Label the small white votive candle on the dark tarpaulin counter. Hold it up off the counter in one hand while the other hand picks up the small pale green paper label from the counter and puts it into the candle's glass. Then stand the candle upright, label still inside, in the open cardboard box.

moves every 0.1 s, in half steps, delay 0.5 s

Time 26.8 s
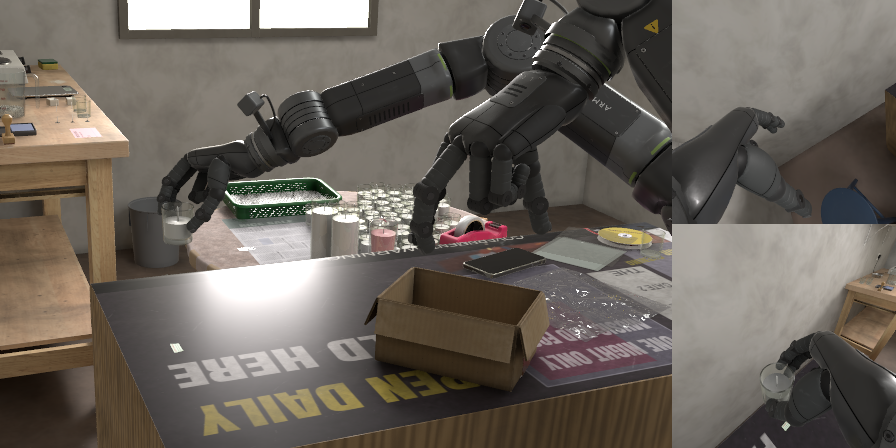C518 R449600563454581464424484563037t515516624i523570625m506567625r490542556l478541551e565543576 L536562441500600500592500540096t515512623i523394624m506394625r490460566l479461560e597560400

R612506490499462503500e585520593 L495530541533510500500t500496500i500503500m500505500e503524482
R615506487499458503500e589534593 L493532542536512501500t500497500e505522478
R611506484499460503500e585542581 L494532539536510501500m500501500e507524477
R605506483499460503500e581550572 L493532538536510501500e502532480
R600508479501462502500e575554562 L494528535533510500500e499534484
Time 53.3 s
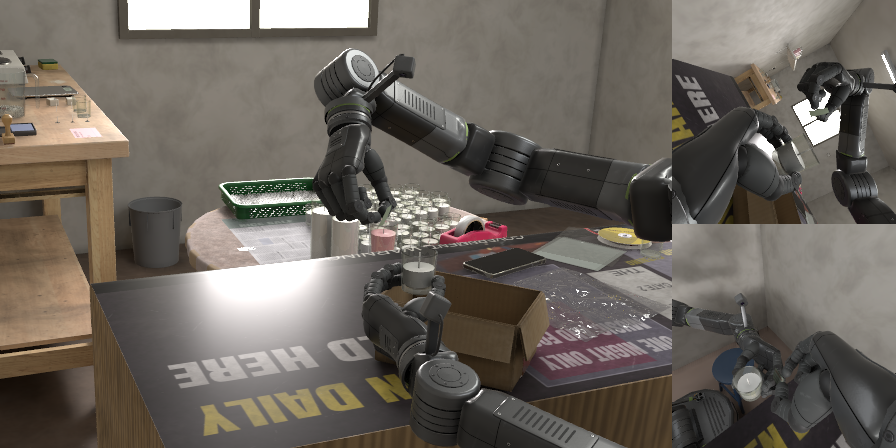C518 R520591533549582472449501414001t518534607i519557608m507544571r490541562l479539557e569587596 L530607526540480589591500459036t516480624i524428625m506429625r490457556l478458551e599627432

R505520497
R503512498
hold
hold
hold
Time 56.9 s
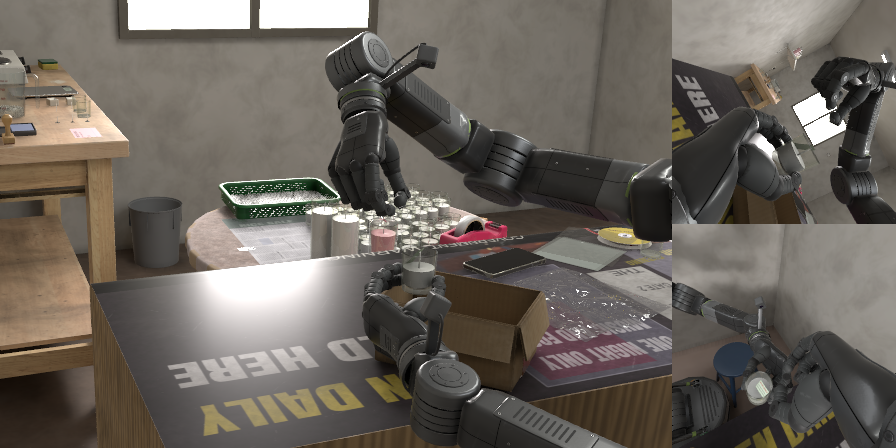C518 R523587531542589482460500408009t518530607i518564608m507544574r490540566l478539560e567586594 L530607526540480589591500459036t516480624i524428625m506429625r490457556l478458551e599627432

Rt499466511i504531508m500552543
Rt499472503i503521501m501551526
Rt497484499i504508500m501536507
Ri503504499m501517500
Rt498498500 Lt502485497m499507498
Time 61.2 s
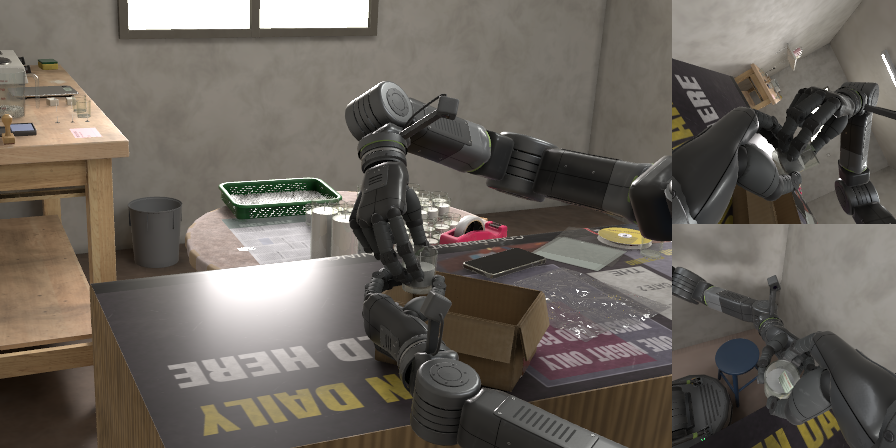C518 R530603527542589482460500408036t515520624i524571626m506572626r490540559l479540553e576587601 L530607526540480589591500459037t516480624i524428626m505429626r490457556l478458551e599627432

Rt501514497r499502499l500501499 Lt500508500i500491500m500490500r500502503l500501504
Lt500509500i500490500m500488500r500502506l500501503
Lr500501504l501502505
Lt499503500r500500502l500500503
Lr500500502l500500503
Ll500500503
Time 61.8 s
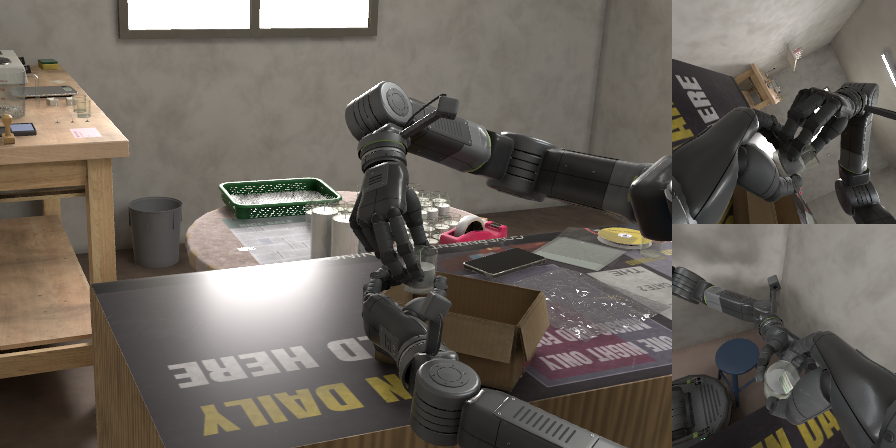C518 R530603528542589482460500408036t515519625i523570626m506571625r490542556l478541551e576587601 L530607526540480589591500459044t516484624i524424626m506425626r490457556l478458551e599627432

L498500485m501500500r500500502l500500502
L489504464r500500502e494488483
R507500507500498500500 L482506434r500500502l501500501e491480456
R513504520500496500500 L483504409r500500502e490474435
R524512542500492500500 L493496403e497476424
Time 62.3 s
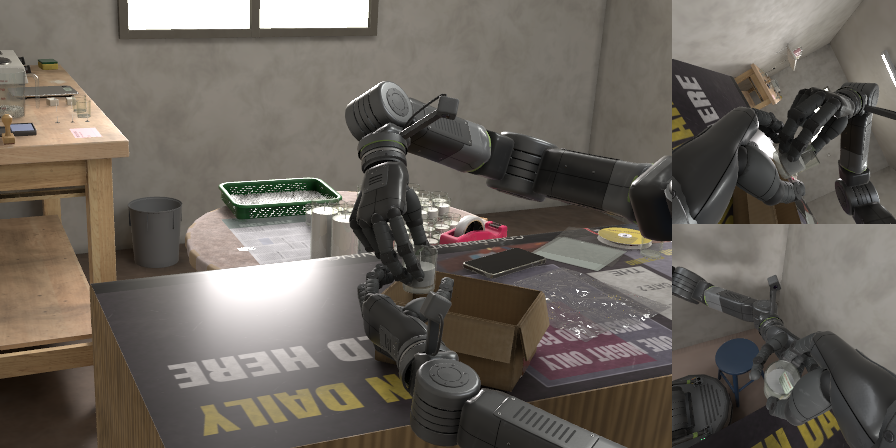C518 R530603528542589482460500408036t515519624i523570626m506571625r490543556l478542551e576587601 L530607526540480589591500459063t515493624i524414626m506414626r490459561l478460556e599627432

R535520559500488500500 L508484412r500501501l500501501e507484425
R544526576500486500500 L515480434r500501501e510492441
R550530589500484500500 L515484448
R553532594500482500500 L508490469
R553534594500480500500e565462525
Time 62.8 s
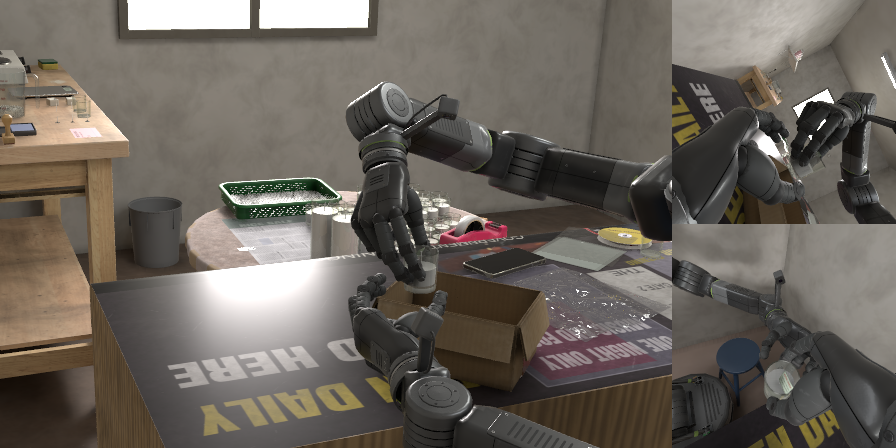C518 R531604529542589482462500408036t515519624i523570626m506571625r490543556l478542551e578587602 L527609515540479589591500459063t515493624i524414626m507414626r490459565l479460559e598624424

R550532589500482500500e556466517
R546528584500484500500e548472512
R542526573502486499500
R534520561502488499500 L503496498
R526514545502490499500
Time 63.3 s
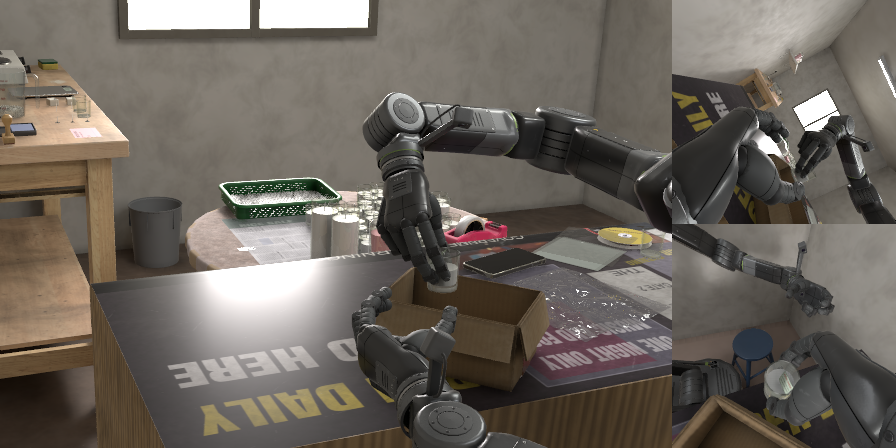C518 R541610548543589487473499404036t515519624i523570626m506571625r490543556l478542551e593577611 L528606499540480590591500459063t515493624i524414626m507414626r490460566l478461560e600622410

R518510531500492500500
R511504517
R506500506
hold
hold
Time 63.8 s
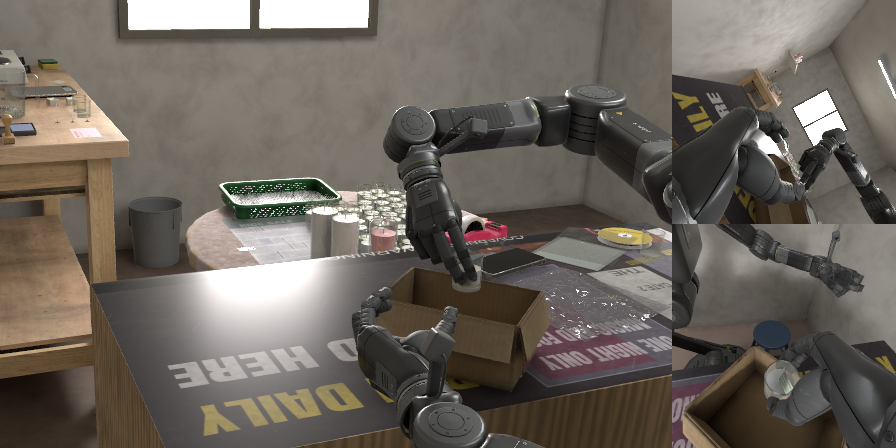C518 R552618568545589493485499401036t515519624i523570626m506571625r490543556l478542551e605570614 L528606499540480589591500459063t515493624i524414626m507414626r490460566l478461560e600622410

hold
hold
hold
R499500498
hold
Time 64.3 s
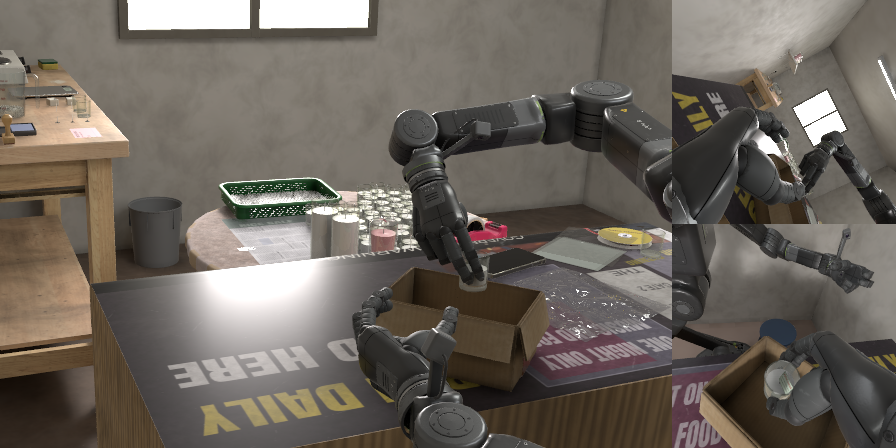C518 R555620573545589494489499401036t515519624i523570626m506571625r490543556l478542551e607569614 L528606499540480589591500459063t515493624i524414626m507414626r490460566l478461560e600622410

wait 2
R501512497
R502530499
R503552498
R503562498
R503570498
R504568500501500502500
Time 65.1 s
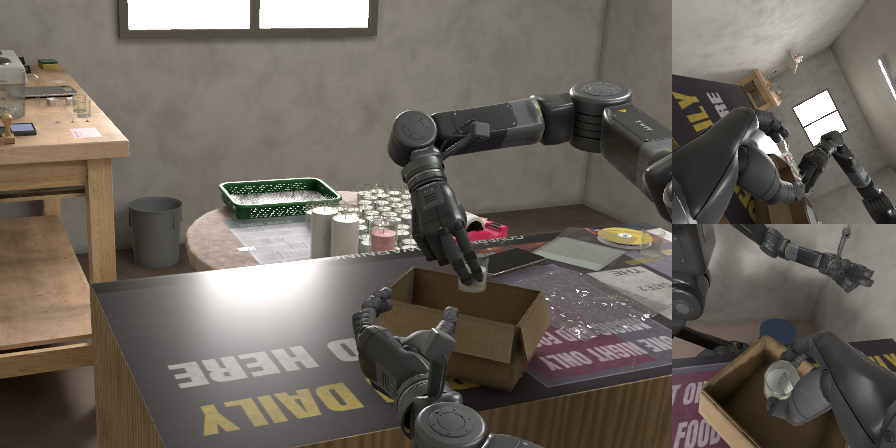C518 R554620573545589494489499401036t515519624i523570626m506571625r490543556l478542551e607569614 L528606499540480589591500459063t515493624i524414626m507414626r490460566l478461560e600622410

R503562498
R503552498
R502540499
R502530499
R501516497
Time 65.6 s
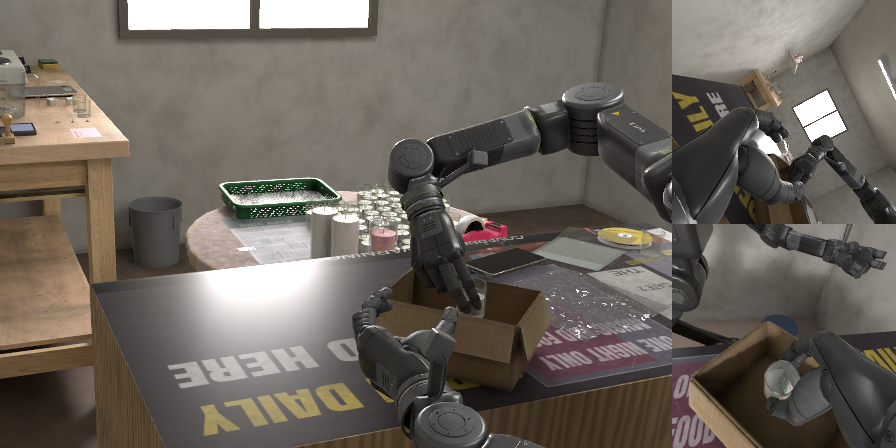C518 R555633573545589494489499401036t515519624i523570626m506571625r490543556l478542551e604570614 L528606499540480589591500459063t515493624i524414626m507414626r490460566l478461560e600622410

R502506499
R500502500
hold
hold
hold
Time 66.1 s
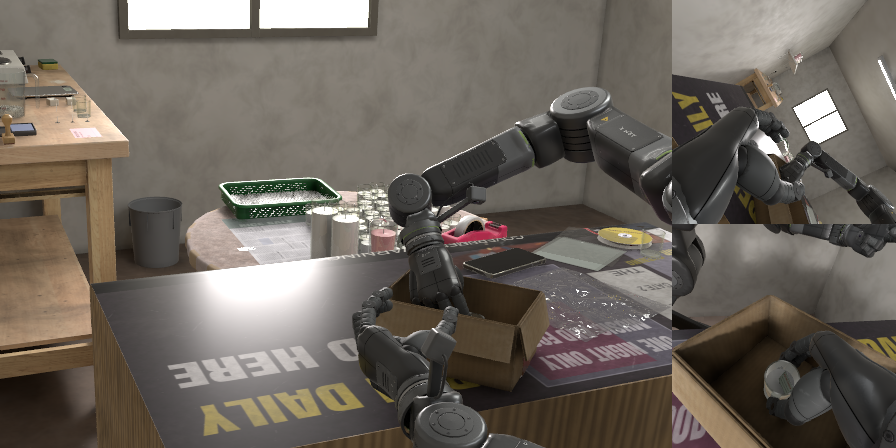C518 R555646573545589495489499401036t515519624i523570626m506571625r490543556l478542551e601573613 L528606499540480589591500459063t515493624i524414626m507414626r490460566l478461560e600622410

R502498499t498514497i500493498m499493498
hold
hold
hold
hold
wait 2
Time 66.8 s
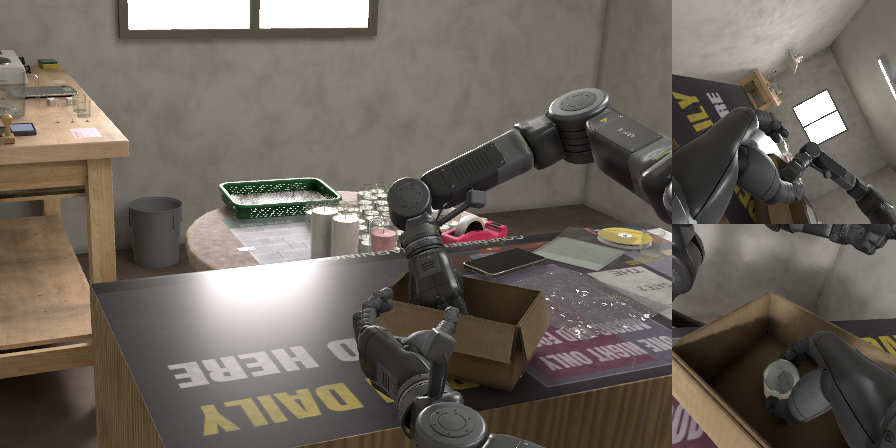C518 R555646573545589495489500401036t516519624i524570626m506571625r490543556l478542551e601573613 L528606499540480589591500459063t515493624i524414626m507414626r490460566l478461560e600622410

hold
Rt499510499i499495499m500495499
Rt500503500i500499500m500498500
Rt500499500i500501500m500501500
Rt500499500i500501500m500501500
Rt500498500i500502500m500502500
Rt500498500i500502500m500503500
Rt500494500i500508500m500508500r500499502l500499501
Rt499493500i500510500m500510500r500498504l500499503
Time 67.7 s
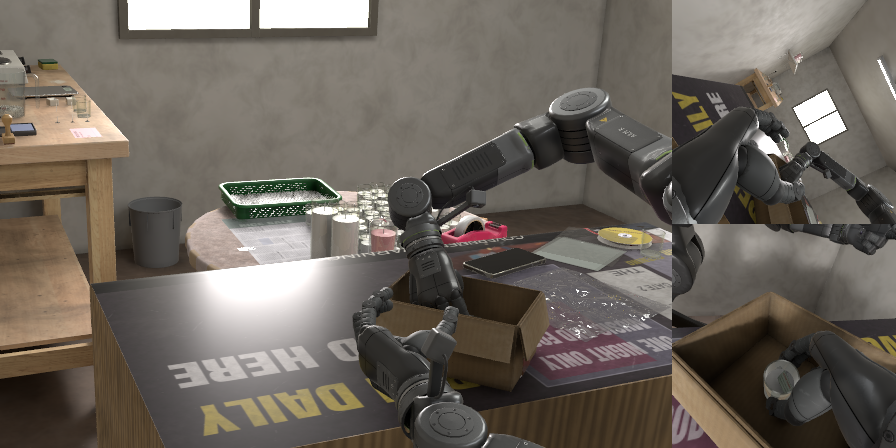C518 R555646573545589495489500401038t516518624i524571626m506571626r490543556l478542551e601573613 L528606499540480589591500459063t515493624i524414626m507414626r490460566l478461560e600622410

Rt499495500r501497505l501498506
Ri499504500r500499506
Rr500500504l501500502
Rr500501503l500500502
R502494499r500500502
R502484499r500500502l500500502
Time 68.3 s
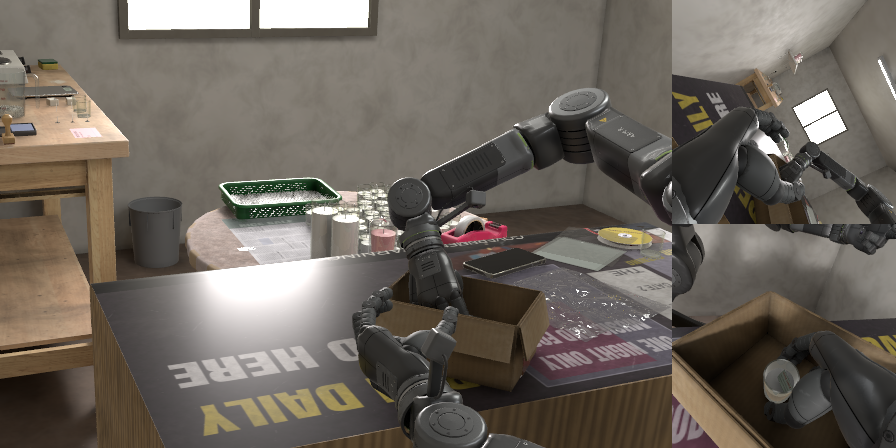C518 R555646573545589495489500401055t515511624i524581626m506581626r490542559l478540553e601573613 L528606499540480589591500459063t515493624i524414626m507414626r490460566l478461560e600622410

R502470499l500500502
R502448499r500499501
R502426499l501500501
R501408497
R502398496
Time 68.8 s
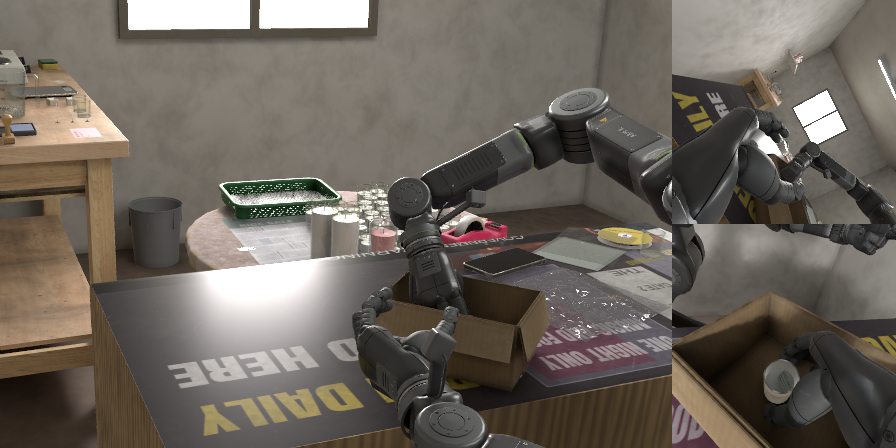C518 R555646573545589495489500401058t515510624i523583626m506583626r490541564l478539558e601573613 L528606499540480589591500459063t515493624i524414626m507414626r490460566l478461560e600622410

R499394491
R496396486
R494408480
R493422478
R494440480
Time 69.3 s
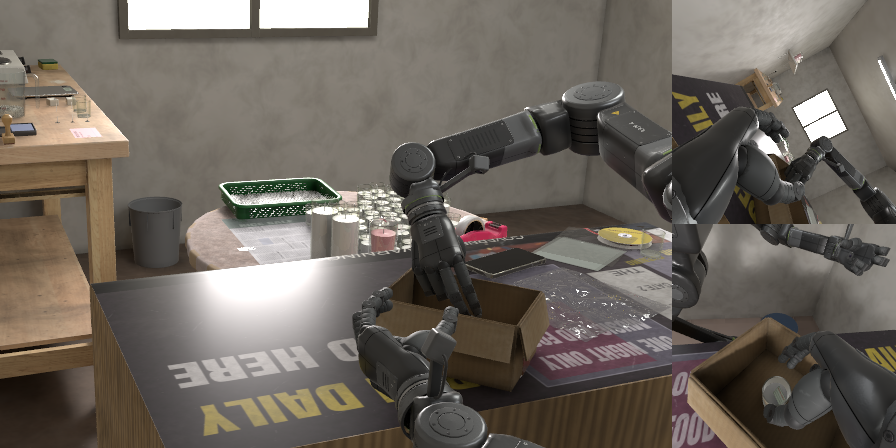C518 R555630573544589495489500401058t515510624i523583626m506583626r490540566l479539560e605570614 L528606499540480589591500459063t515493624i524414626m507414626r490460566l478461560e600622410

R495454484
R499474491
hold
hold
hold
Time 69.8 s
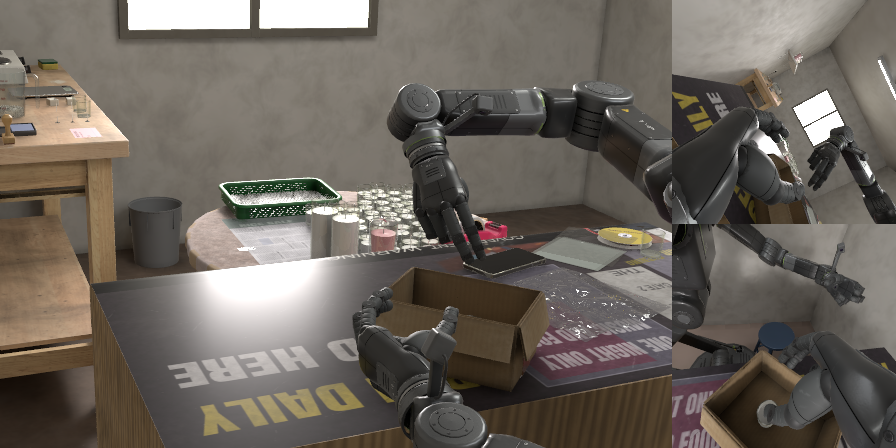C518 R554608569544589495489500401058t515510624i523583626m506583626r490540566l479539560e606569614 L528606499540480589591500459063t515493624i524414626m507414626r490460566l478461560e600622410

hold
hold
hold
hold
hold
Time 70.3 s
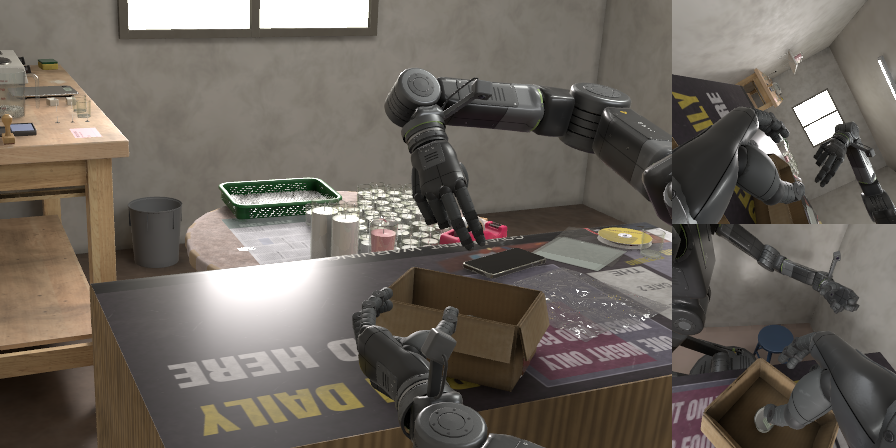C518 R553604568545589495489500401058t515510624i523583626m506583626r490540566l479539560e605570613 L528606499540480589591500459063t515493624i524414626m507414626r490460566l478461560e600622410

hold
hold
hold
hold
hold
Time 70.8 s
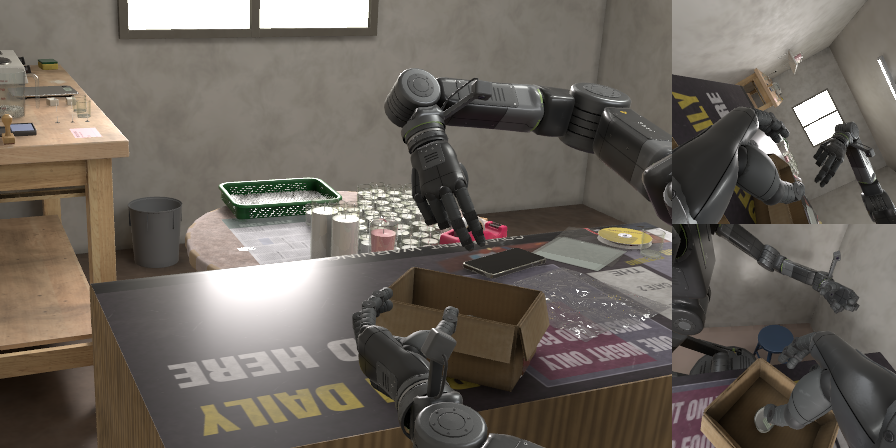C518 R553604568545589495489500401058t515510624i523583626m506583626r490540566l479539560e605570613 L528606499540480589591500459063t515493624i524414626m507414626r490460566l478461560e600622410

done
